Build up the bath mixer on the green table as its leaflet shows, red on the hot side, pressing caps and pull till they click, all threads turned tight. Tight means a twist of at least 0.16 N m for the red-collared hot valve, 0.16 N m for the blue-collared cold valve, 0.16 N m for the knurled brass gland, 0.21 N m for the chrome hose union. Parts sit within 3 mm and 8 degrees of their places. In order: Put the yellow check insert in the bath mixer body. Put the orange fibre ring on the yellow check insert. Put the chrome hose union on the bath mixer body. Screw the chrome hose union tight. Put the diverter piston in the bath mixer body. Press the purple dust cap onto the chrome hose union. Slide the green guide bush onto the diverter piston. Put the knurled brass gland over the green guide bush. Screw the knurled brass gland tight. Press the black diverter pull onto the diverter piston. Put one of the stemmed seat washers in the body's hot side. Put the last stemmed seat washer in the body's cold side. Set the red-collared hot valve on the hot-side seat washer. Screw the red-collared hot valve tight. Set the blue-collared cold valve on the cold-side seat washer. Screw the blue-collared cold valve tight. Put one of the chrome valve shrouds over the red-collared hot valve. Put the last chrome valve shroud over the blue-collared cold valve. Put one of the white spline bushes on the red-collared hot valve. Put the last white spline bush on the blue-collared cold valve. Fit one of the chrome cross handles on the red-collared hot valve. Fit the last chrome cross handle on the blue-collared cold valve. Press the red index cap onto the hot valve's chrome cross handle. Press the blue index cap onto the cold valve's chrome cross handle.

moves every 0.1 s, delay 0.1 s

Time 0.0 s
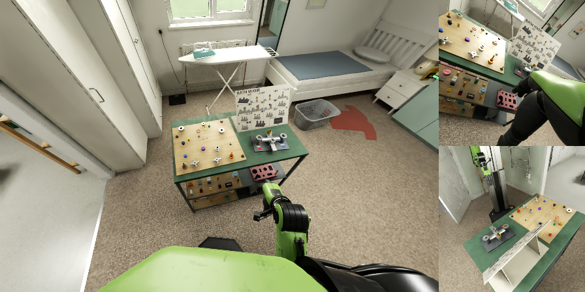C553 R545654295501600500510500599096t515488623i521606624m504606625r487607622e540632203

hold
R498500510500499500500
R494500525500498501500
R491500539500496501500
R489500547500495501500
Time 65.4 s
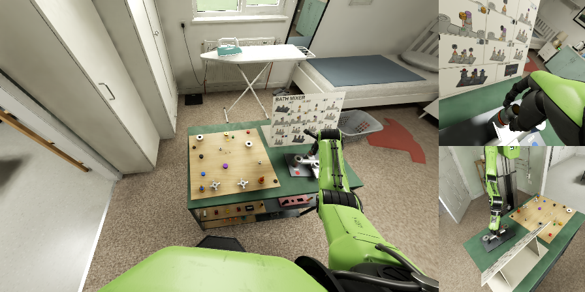C553 R627660362500600500579500561007t502532625i528562625m506544570r490542562e583610276

Rt513512497i493490496
Rt513513496i494489496
Rt512514496i494488496
Rt510515495
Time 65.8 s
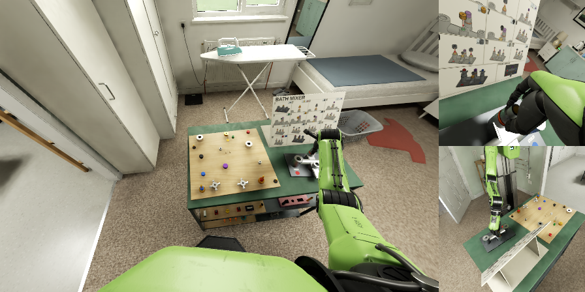C553 R627660362500600500579500561012t510528625i520567625m506544570r490542562e583610276

Rt504500499i496501500
Rt501497499i498503500
Rt500496500i499505500
Rt497497500i502503500
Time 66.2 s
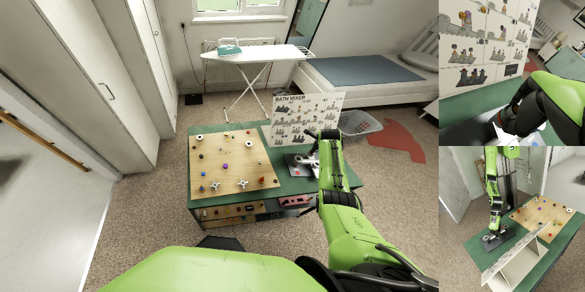C553 R627660361500600500579500561016t515526624i515570625m506544570r490542562e583610276

Rt491500500i509501500
Rt485504500i514496500
Rt484508500i515492500
Rt491509500i509491500
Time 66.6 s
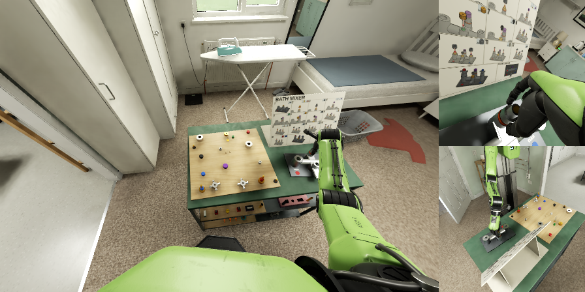C553 R627660361500600500579500561016t503526625i526570625m506544570r490542562e583610276

Rt501511499i501490498
Rt509514499i494487497
Rt511514498i492487496
R500500500t512508499i494491497
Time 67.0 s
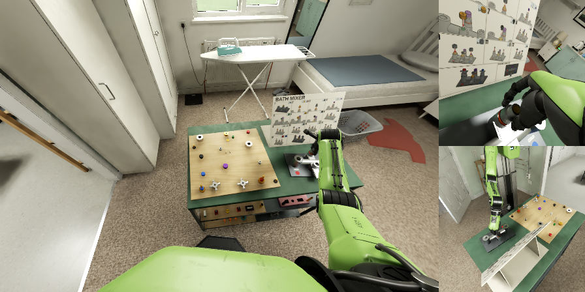C553 R627660361500600500579500561003t499535624i531561625m506544570r490542562e583610276

Rt512508499i494491497
Rt513508499i494491497
Rt513509498i493491496
Rt513510497i492491496
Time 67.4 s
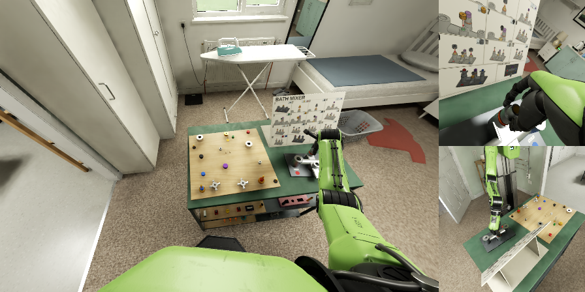C553 R627660362500600500579500561007t502532625i528563625m506544570r490542562e583610276

Rt513512496i492490496
Rt513513496i493489496
Ri495487496
Rt509515495i497487496
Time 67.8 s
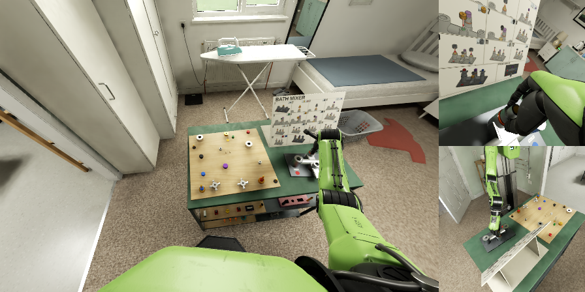C553 R627660361500600500579500561013t512528625i518567625m506544570r490542562e583610276

Rt502499499i498502500
Rt500496499i500505500
Rt498496500
Rt493498500i506502500
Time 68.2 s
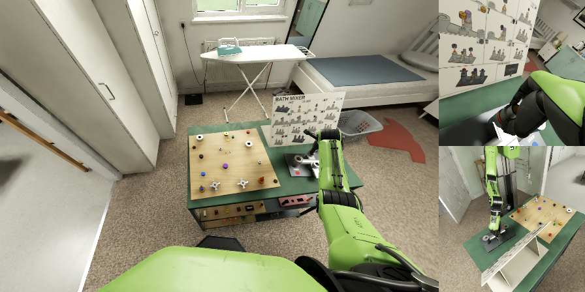C553 R627660361500600500579500561017t515525624i515571625m507544570r490542562e583610276

Rt487502500i512498500
Rt484507500i516493500
Rt487509500i512491500
Rt496510500i504491499
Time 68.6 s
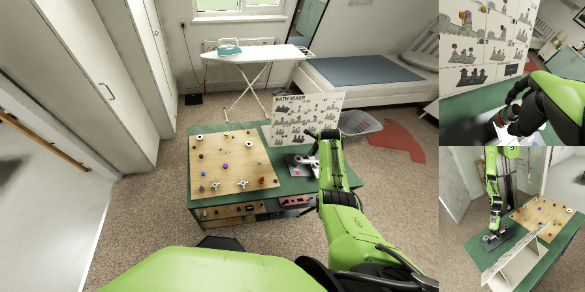C553 R627660361500600500579500561014t500527625i530568625m506544570r490542562e583610276

Rt506512499i496488497
Rt511514498i492487496
Rt512509499i493490497
Rt512508499
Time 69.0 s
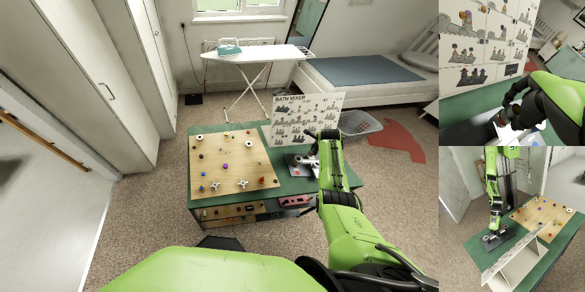C553 R627660361500600500579500561003t499535624i530561625m506544570r490542562e583610276

Rt513508499i494491497
Rt513509498i494491496
Rt513510497i493491496
Rt513512496i493490496
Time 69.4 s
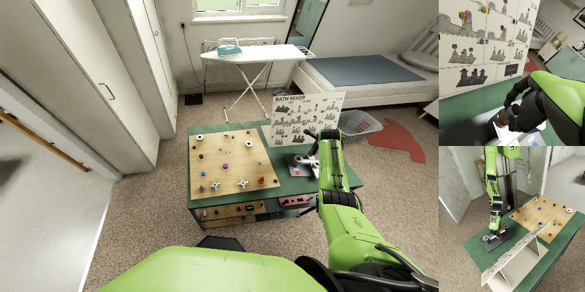C553 R627660361500600500579500561008t504531625i527564625m506544570r490542562e583610276

Rt513513496i493489496
Rt512514496i494488496
Ri496487496
Rt503500499i496501500
